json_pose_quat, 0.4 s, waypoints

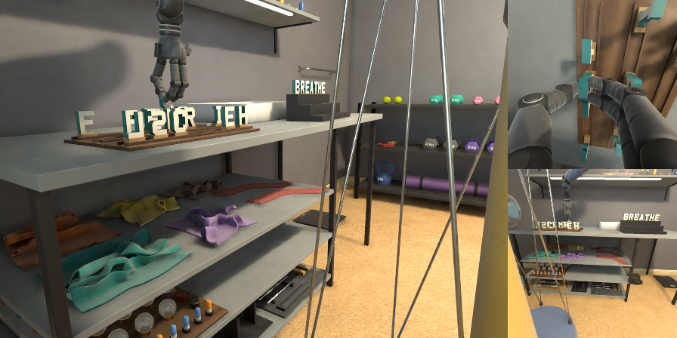R 773 15 910, 12 0 -99, -99 -8 -12, 11, tips 0 -32 177, 15 1 172, -15 2 173. Base. Camera -118 645 906, 64 -74 -21, -76 -65 -2
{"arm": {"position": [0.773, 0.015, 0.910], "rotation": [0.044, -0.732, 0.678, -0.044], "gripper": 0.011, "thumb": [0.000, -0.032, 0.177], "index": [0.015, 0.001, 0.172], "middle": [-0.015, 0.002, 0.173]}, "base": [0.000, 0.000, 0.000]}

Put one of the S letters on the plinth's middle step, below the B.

{"arm": {"position": [0.756, -0.037, 0.999], "rotation": [0.042, -0.732, 0.679, -0.044], "gripper": 0.000, "thumb": [0.000, -0.025, 0.175], "index": [0.015, -0.003, 0.170], "middle": [-0.015, -0.003, 0.170]}}
